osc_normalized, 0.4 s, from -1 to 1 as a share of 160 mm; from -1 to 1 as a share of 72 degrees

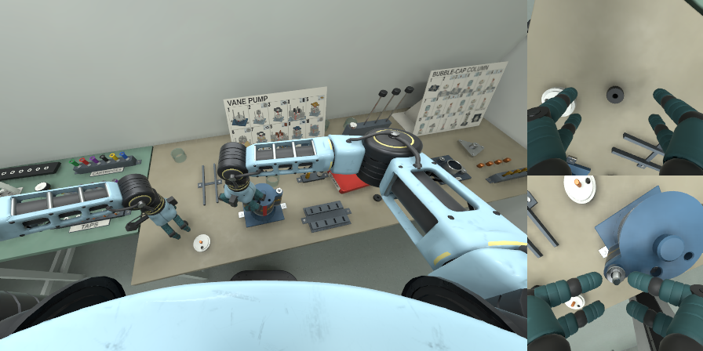R 357 66 918, 0 0 -100, -31 -95 0, 24, tips 19 -20 109, 19 20 109, -19 20 109, -19 -20 109. L 321 308 849, 0 0 -100, 75 66 0, 89, tips 18 53 131, 19 -52 131, -19 -52 131, -19 52 132. Base. Head 0 57. Camera 123 2 1448, 54 0 -84, 0 -100 0

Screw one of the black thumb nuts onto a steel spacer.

[0.000, 0.001, 0.167, 0.000, 0.000, 0.000, 0.57, 0.000, 0.000, 0.000, 0.000, 0.000, 0.000, 0.000, 0.000, 0.000, 0.000, 0.000, 0.000, 0.000, 0.000, 0.000, 0.000, 0.000, 0.000, -0.59, 0.000, 0.000, 0.000, 0.000, 0.000, 0.000, 0.000, 0.000, 0.000, 0.000, 0.000, 0.000, 0.000, 0.000, 0.000, 0.000, 0.000]
